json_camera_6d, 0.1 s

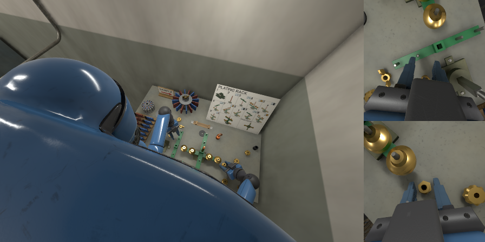R 290 304 848, -31 -4 95, 85 -47 26, 39. L -48 107 894, 25 72 65, -79 54 -30, 39. Base. Camera 1752, 0 -48 -88
{"right": {"position": [0.290, 0.304, 0.848], "rotation": [-0.436, -0.883, -0.173, 0.846, -0.468, 0.255], "gripper": 0.039}, "left": {"position": [-0.048, 0.107, 0.894], "rotation": [0.562, 0.434, -0.704, -0.788, 0.540, -0.296], "gripper": 0.039}, "base": [0.000, 0.000, 0.000]}

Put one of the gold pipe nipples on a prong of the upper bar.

{"right": {"position": [0.290, 0.304, 0.848], "rotation": [-0.436, -0.883, -0.173, 0.846, -0.468, 0.255], "gripper": 0.015}, "left": {"position": [-0.048, 0.107, 0.894], "rotation": [0.562, 0.434, -0.704, -0.788, 0.540, -0.296], "gripper": 0.039}, "base": [0.000, 0.000, 0.000]}
